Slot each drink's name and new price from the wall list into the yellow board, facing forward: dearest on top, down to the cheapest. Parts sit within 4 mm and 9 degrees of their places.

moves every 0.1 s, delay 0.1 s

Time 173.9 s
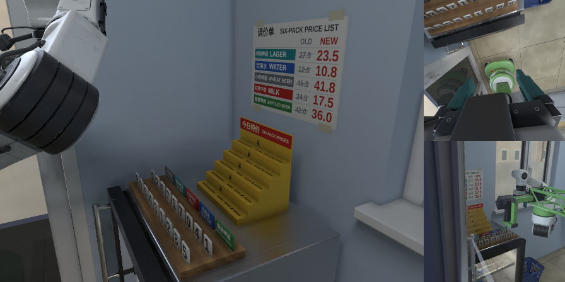C518 R420535402500600500538500407094e446516335

hold
R500498500
R500494500e500495500
R500489500e500489500
R499484500e500483500
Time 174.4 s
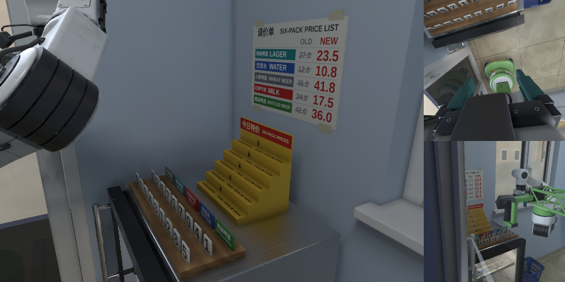C518 R420533402500600500538500407094e446516335

R499480500e500480500
R500475500e500477501
R500473500e500476501
R500475500e499476500
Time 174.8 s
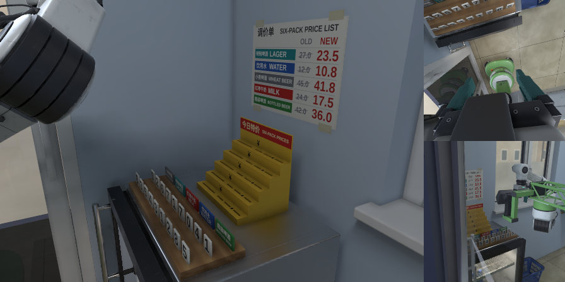C518 R420523402500600500538500407094e446507335

R500478500e500478500
R500478500e500479500
R500480500e500480500
R499479500e500480500
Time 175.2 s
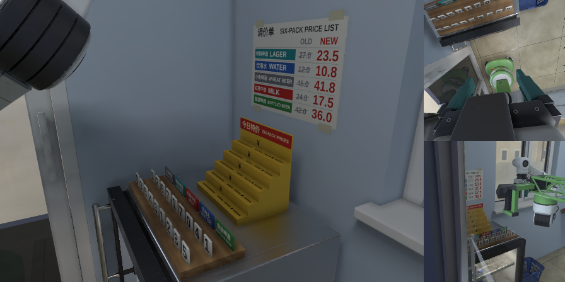C518 R420515402500600500538500407094e446497336

R500480500e500480500
R500480500e500480500
R500480500e500480500
R499480500e500480500
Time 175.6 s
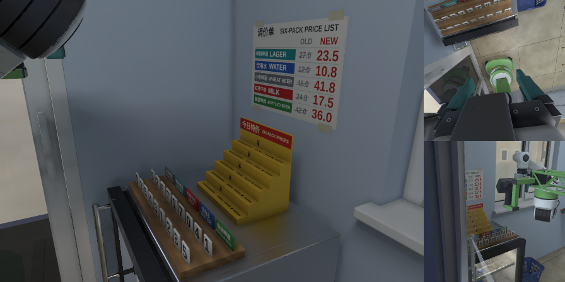C518 R420505402500600500538500407094e446489336

R499480500e500480500
R500481500e500481500
R500481500e500481500
R500481500e500481500
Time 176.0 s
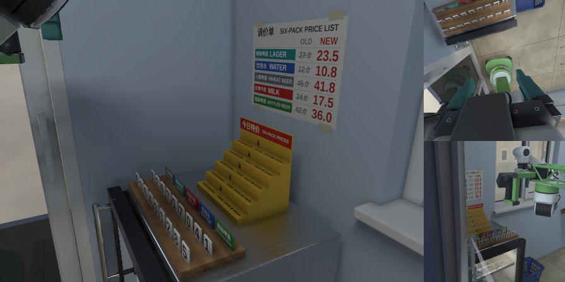C518 R420497402500600500538500407094e446480336

R500481500e500481500
R500481500e500481500
R500481500e500481500
R500480500e500481500
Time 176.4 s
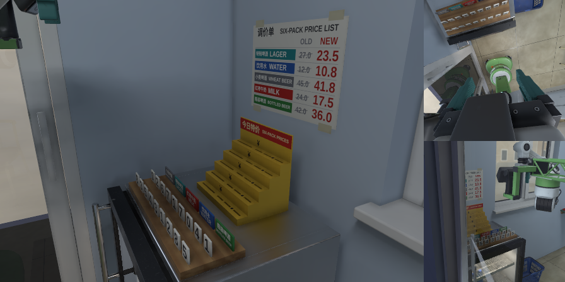C518 R420489402500600500538500407094e446472336

R500482500e500482499
R499487499e501484499
R499493499e501490499
R500497500
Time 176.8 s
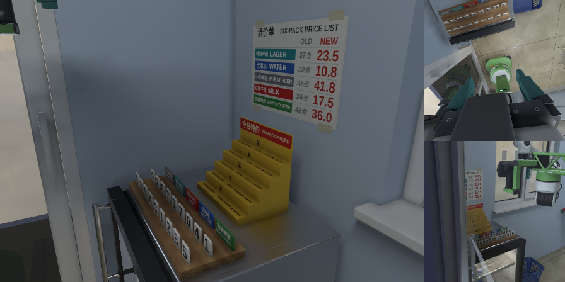C518 R419482402500600500538500407094e446465335

hold
hold
hold
hold
B502502500
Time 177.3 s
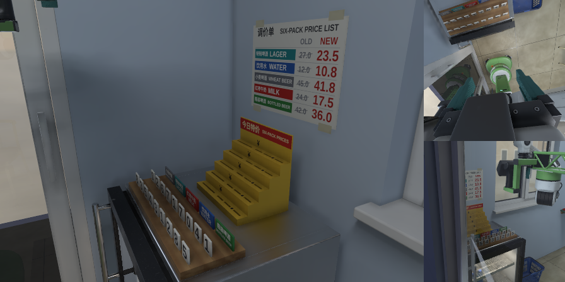C518 R420482402500600500538500407094e446464335

B507507500
B515513500
B523520500
B528525500
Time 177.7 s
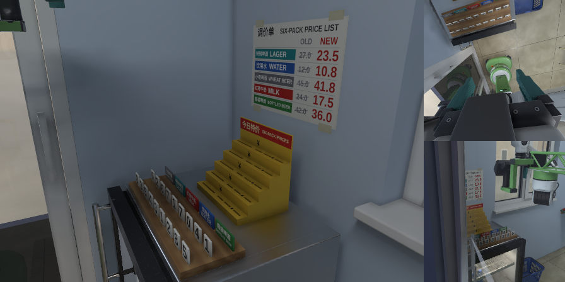C518 R422482408500600500538500407094e448464339

B530527500
B530526500
B528524500
B522519500
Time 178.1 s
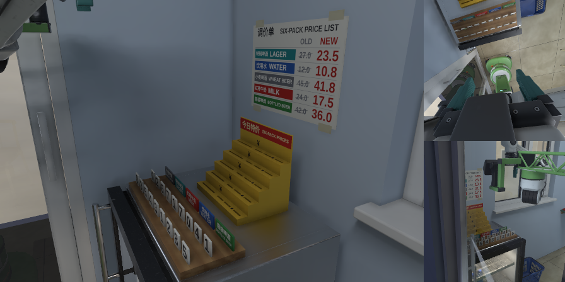C518 R430482424500600500538500407094e456464355

B514513500
hold
hold
hold
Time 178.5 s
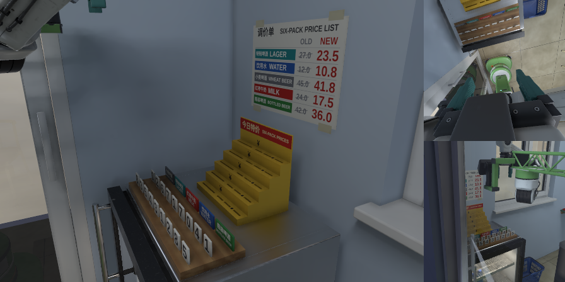C518 R433482430500600499538500407094e459464362

hold
hold
hold
R501491500500503500460e490488494
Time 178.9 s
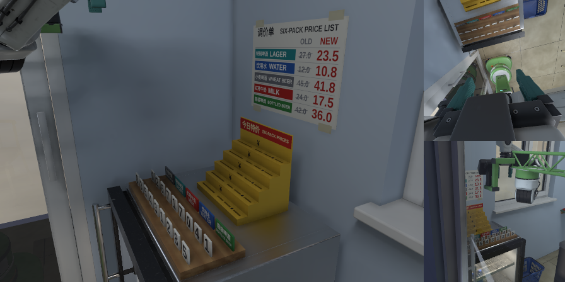C518 R433482430500600500538500407094e459464363

R503483501500507500460e481477489
R509482505500511500460e483477493
R518488510500513500460e491484500
R527506515500514500460
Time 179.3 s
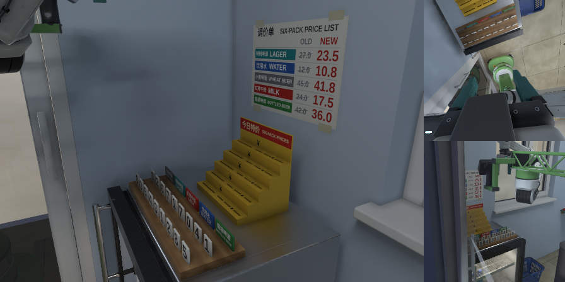C518 R436476431500600500527500404076e454457360

R531524519500515500460
R531537521500515500460
R528543521500515499467
R525546521501515499500
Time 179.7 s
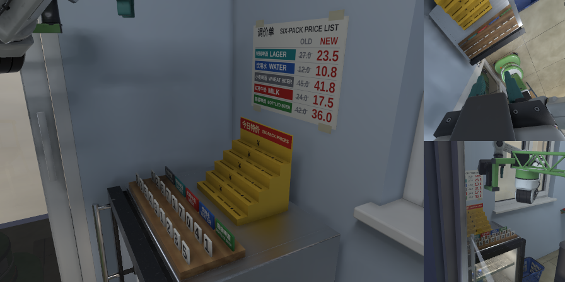C518 R449487439499600499505499400040e456458362

R522547522501515499500e511512509
R519548523501515500500
R517549523500515500500e517520516
R516550524500515500500e519525520
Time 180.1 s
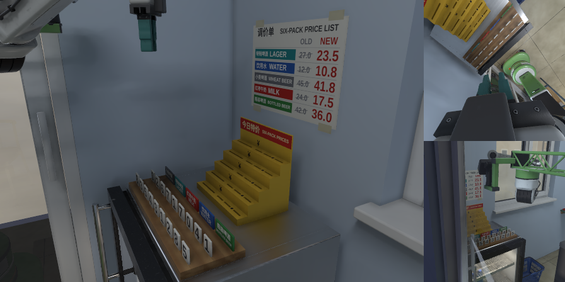C518 R458507448499600499483499401021e461463366

R514550525501515499500
R511549526501515499500
R509549527501515499500
R506549528500515500500
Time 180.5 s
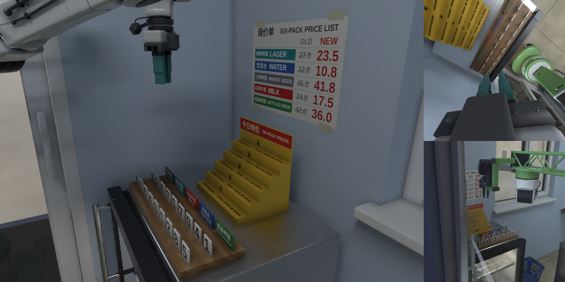C518 R464528458500600500462499408021e469473375

R504549528500515500500
R502549529501515500500
R500549529501515500500
R498548529501515499500
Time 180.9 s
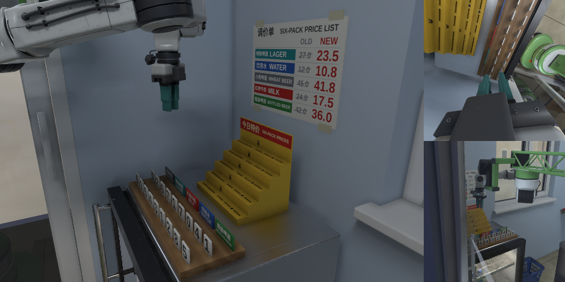C518 R466547469499600499444499417021e474482387

R496548530500515499500
R494548530500515500500
R492547530501515500500
R490546530501515499500
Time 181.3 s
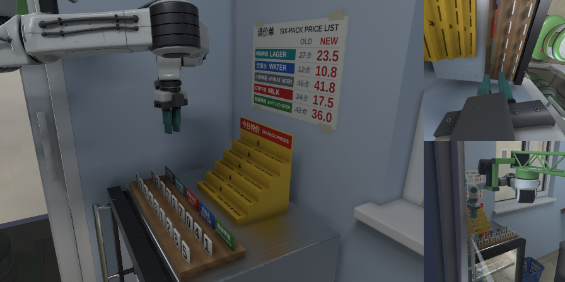C518 R465570483500600499425499433021e478494402

R489546531501515499500
R487545530500515500500
R487542528500514500500
R489533522501508500500
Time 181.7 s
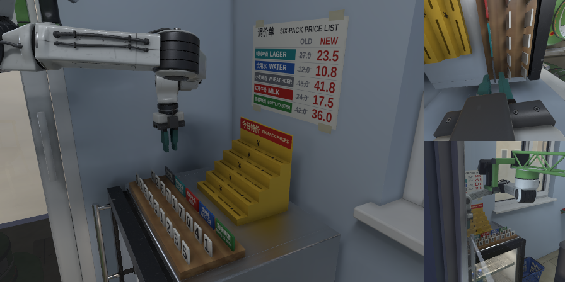C518 R460590495500600499413499452021e477506417

R492524515501503500500
R496515507
R498510503
hold
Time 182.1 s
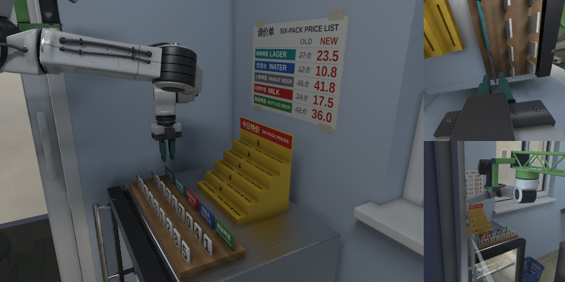C518 R457599501500600500410500456021e475514425

R499501500
hold
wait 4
R501505500
R502512500
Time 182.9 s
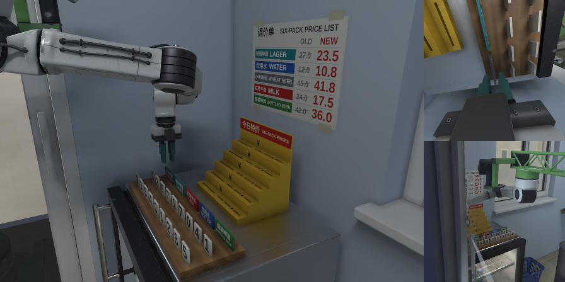C518 R457600501500600500410500456021e474514425

R502516500
R502517501
R501518501
R501519500500500500479
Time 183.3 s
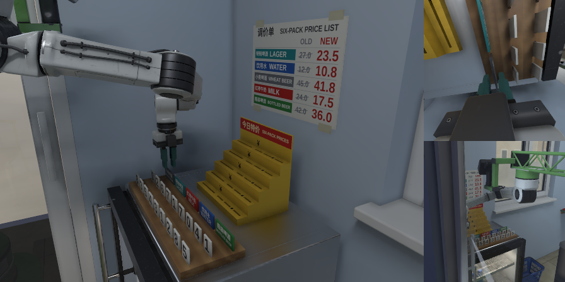C518 R458606501500600500410500456021e473518426

R500516500
R499512500
R500506500
hold
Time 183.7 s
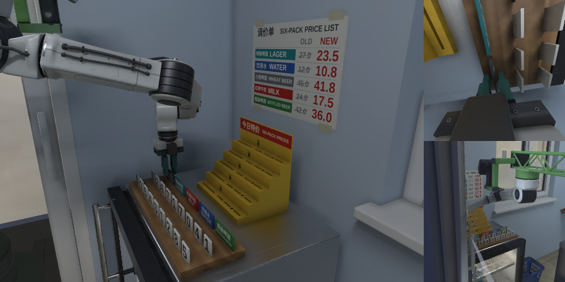C518 R458613502500600500410500456021e472522427

hold
hold
hold
hold
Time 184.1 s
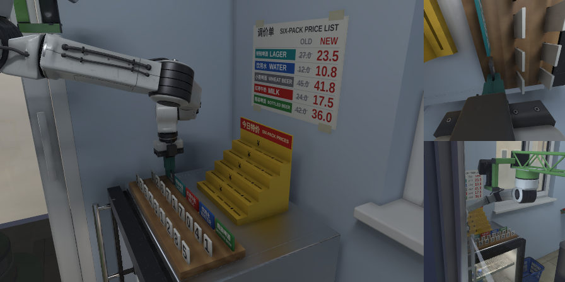C518 R458614501500600500410500456004e472522427

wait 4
R500499501
hold
hold
hold
R500491499
R502482499e503493495
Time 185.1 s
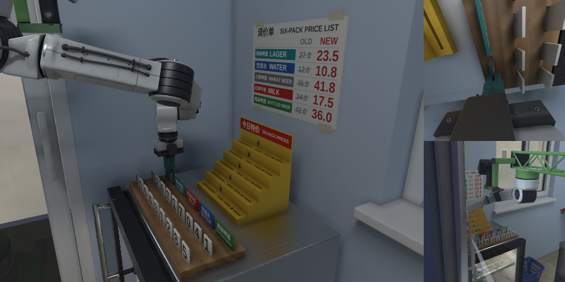C518 R458613502500600500410500456004e472522427

R511474500
R523472500
R534471499
R540472499500500499500
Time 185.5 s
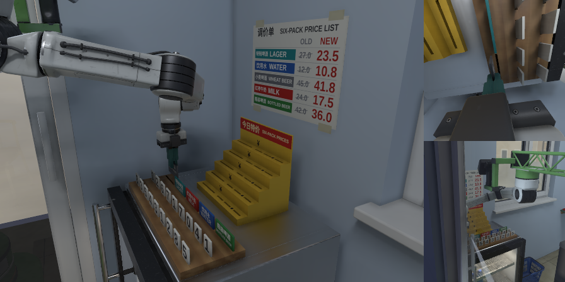C518 R461605502500600500410500456004e474517425

R543473499
R544474499501500499500
R545475499
R546475499501500498500
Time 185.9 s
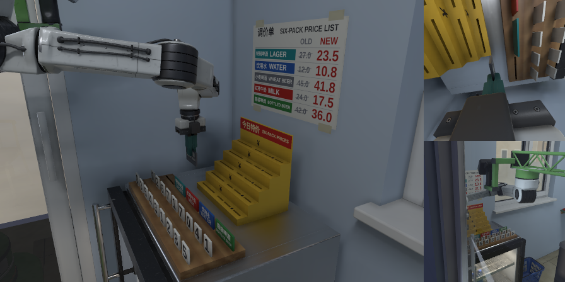C518 R478594501500600500410500456004e476511422

R545476500
R545476499
R545477499500500499500
R546478499
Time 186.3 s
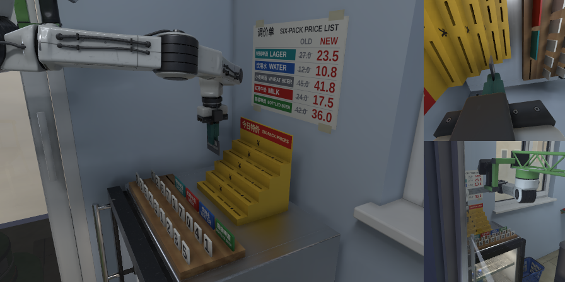C518 R500582500502600501410502456004e476506423

R544480499
R540483500
R532490499
R522497499
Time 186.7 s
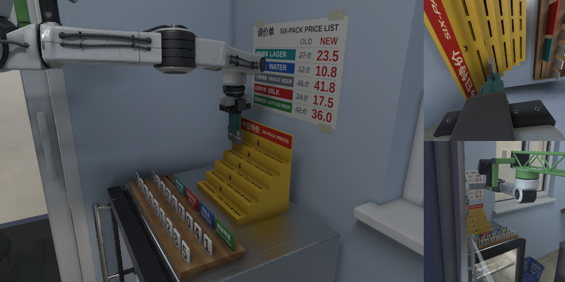C518 R517574500502600501410502456004e474504430

R511503499
R504505501
R501504500
hold
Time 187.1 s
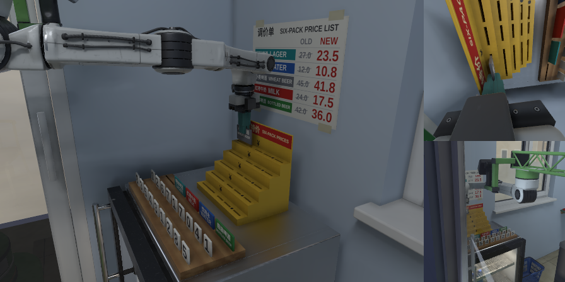C518 R525574500503600501410503456004e473505435

hold
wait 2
R500500499
R500501499500501500500
R500503499
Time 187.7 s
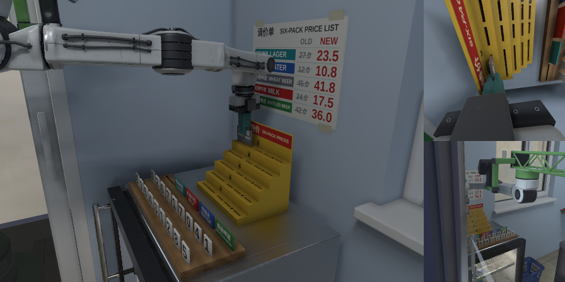C518 R525575499503600501410503456004e473505434

R500505499
R500506500
R499506500
R499505500
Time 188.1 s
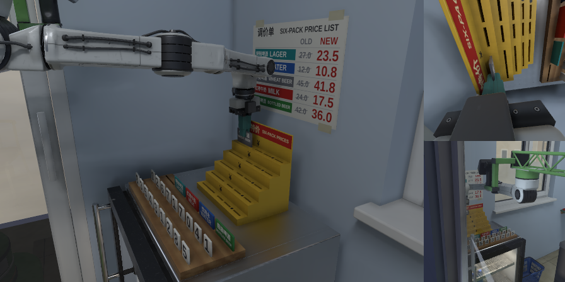C518 R525577499503600501410503457004e473507435

R499505499
R499506499
hold
R499501500
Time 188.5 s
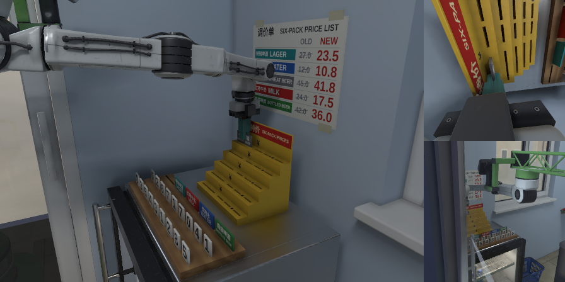C518 R525579499503600501410504457004e473508434

hold
hold
R499500500500500500515
R499500500500500500506
hold
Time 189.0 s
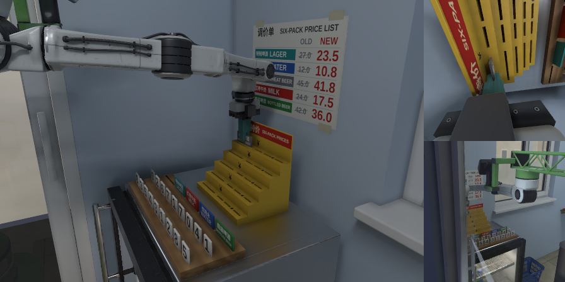C518 R525579499503600501410504457004e473508435

hold
hold
hold
hold
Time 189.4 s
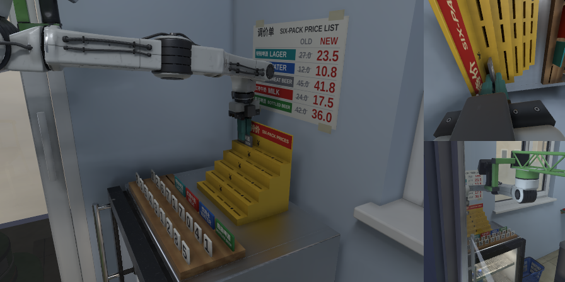C518 R525580499503600501410503457010e473508435

hold
R500488499
R498478498
R489480494
R478491487
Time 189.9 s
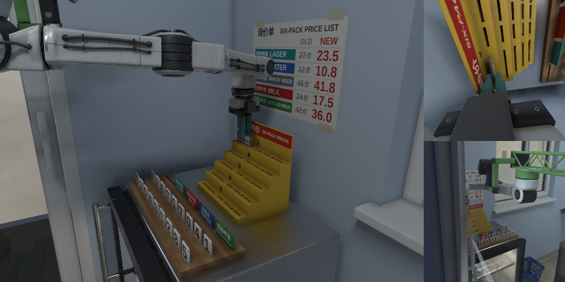C518 R525575499503600501410504457010e473505433

R466502479
R458511475500500500511
R454516474500500501500
R454518473
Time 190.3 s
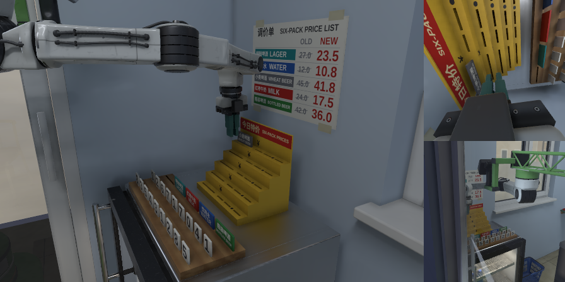C518 R512575492504600501410504457010e477503416

R455520473
R455520474500500502500
R454521474499500502500
R455521473499500502500
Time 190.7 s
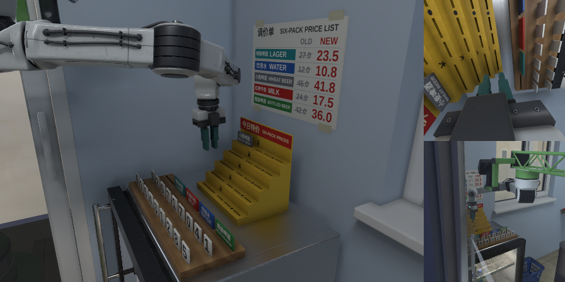C518 R495582482503600501410504457021e478504401

R455521474e497511477
R455520474e496513478
R455520474499500501500
R456520474
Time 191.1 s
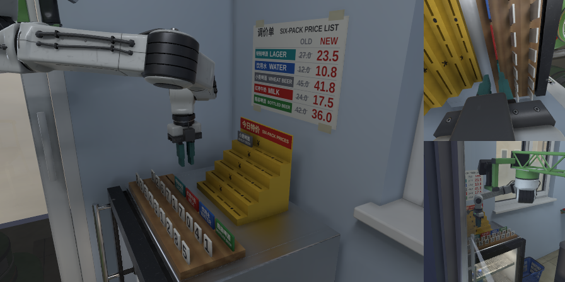C518 R473592470501600501410502457021e476508391

R457521475
R460520477500500501500
R469517482
R479513487
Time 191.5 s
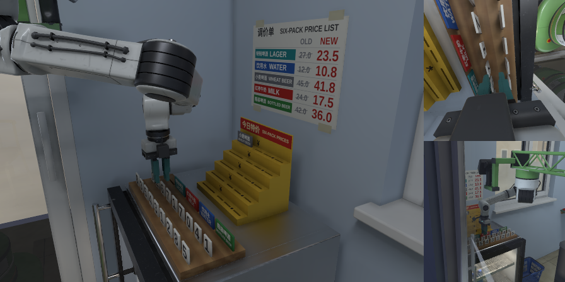C518 R457600460501600500410501456021e474513385

R489510493
R495508497
hold
R500501500
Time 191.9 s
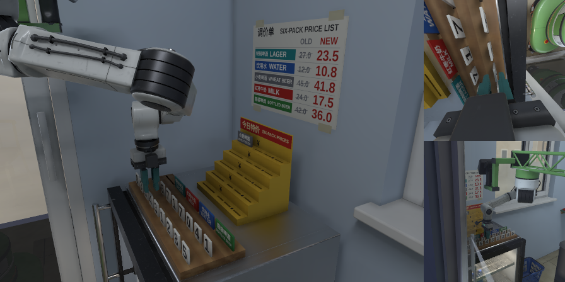C518 R449606456500600500410500457021e473516383

hold
R500500500
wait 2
R499512500
R499523500500500500479
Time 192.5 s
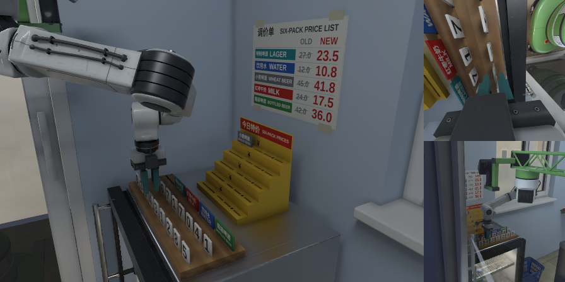C518 R449606456500600500410500456021e473516384

R499520500
R499509500
hold
R500500500
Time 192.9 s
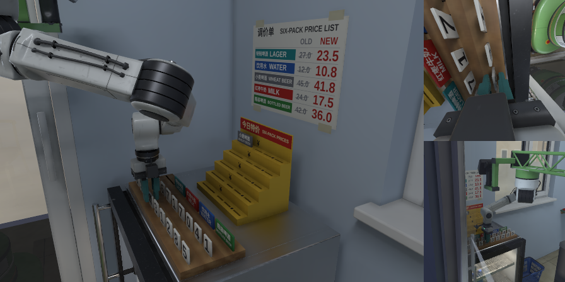C518 R449613456500600500410500456017e473521385

hold
hold
hold
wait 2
R500491500
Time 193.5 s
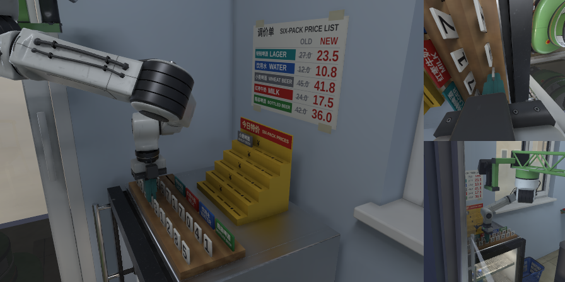C518 R449614456500600500410500456004e473521385

R501481501
R508471502
R518465505e503478495
R531465509e503477497
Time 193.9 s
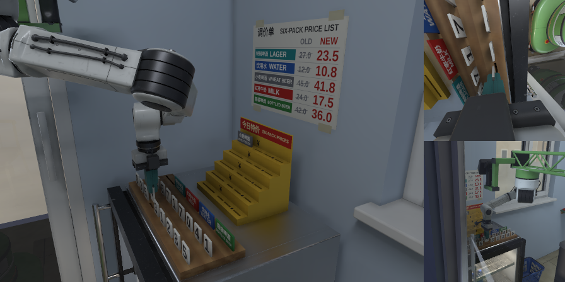C518 R451604457500600500410500456004e474516384

R541470512e503479499
R547475515e503483503
R550479515500500499500e502490505
R551482515e503491510
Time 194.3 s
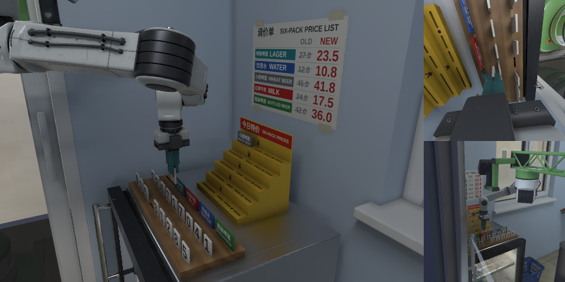C518 R469592462500600500410500456004e475507384

R552484515501500498500e503493512
R552484516
R552483516
R551484515501500499500
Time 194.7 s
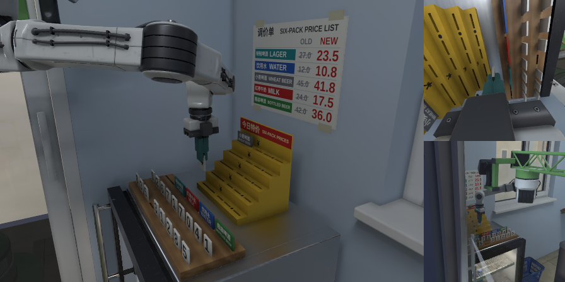C518 R491585468501600501410501456004e476504389

R551483515
R552483515
R552484515500500498500
R550486515
